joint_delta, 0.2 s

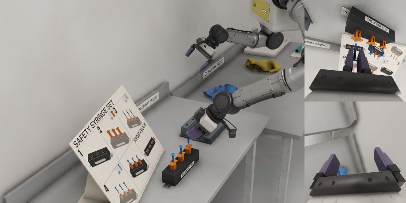R joints -28 17 -9 140 -3 -68 148, 314 -238 151, 67 0 -74, 58 -62 52, 94. L joints 26 75 -65 106 -148 20 -139, 455 415 123, 63 -23 -74, 34 94 0, 13. Torso joints 561. Base. Camera 682 1614 837, -7 -90 -43, -99 10 -5

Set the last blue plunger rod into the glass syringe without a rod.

L493498507500485501509496 B500500500
